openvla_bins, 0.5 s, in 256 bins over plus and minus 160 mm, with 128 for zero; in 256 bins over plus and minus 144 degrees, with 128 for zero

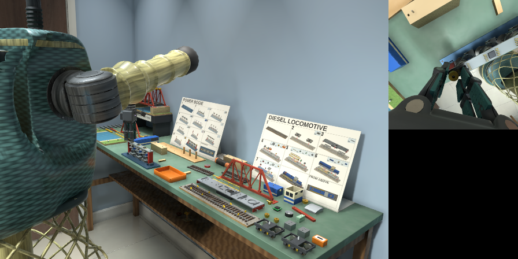R -347 38 1683, -3 97 23, -13 22 -97, 27. Base. Camera 529, 3 -97 -22

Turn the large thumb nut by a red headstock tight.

128 127 128 129 79 117 61 128 128 128
